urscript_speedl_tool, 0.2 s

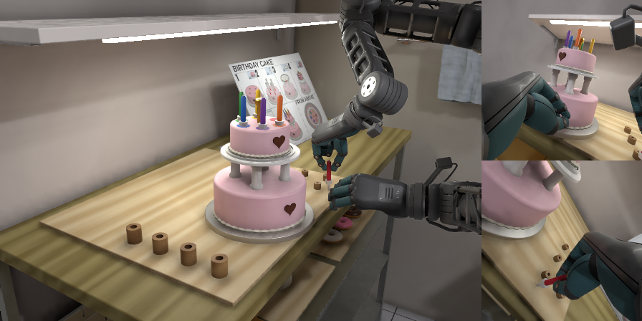R 207 354 935, 12 94 31, -93 0 37, 0, tips 15 36 124, 16 55 125, 7 44 70, -10 40 62. L 195 353 771, -48 50 72, 86 43 27, 0, tips 14 -42 124, 21 -51 125, 4 -51 125, -13 -51 122. Base. Camera 1288, 0 34 94, 100 0 0

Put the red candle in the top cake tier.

speedl(in_tool([-0.003, 0.015, -0.091, 0.00, 0.00, 0.00]), a=5) # right
rq_move(255) # right
set_thumb([0.000, 0.000, 0.000]) # right
set_index([0.000, 0.000, 0.000]) # right
set_middle([0.000, 0.000, -0.008]) # right
set_ring([0.000, 0.000, -0.008]) # right
speedl(in_tool([0.000, 0.000, 0.000, 0.00, 0.00, 0.00]), a=5) # left
rq_move(255) # left
set_thumb([0.000, 0.000, 0.000]) # left
set_index([0.000, 0.000, 0.000]) # left
set_middle([0.000, 0.000, 0.000]) # left
set_ring([0.000, 0.000, 0.000]) # left
set_base([0.000, 0.000, 0.00])
